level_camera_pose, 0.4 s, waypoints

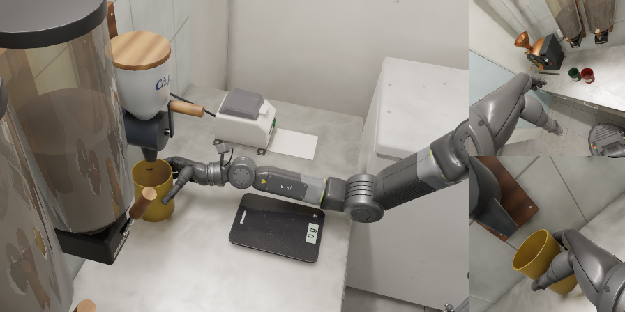R -164 866 787, -80 23 -55, -57 0 82, 96, tips 15 -11 123, 22 104 125, 4 101 125, -12 100 121, -27 96 106. L 350 318 342, 0 100 0, 87 0 50, 96, tips 15 12 123, 21 -106 124, 4 -106 125, -13 -107 122, -28 -104 102. Camera 947, 3 69 72, 100 -4 0
R459716447420523445443500582096t500500500i500500500m500500500r500500500l500500500 L588579335500600500587500550096t500500500i500500500m500500500r500500500l500500500

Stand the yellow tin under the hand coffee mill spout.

R459717447420524445443500582096t500495497i499505498m500506499r500506500l500505497 L587579335500600500587500550096
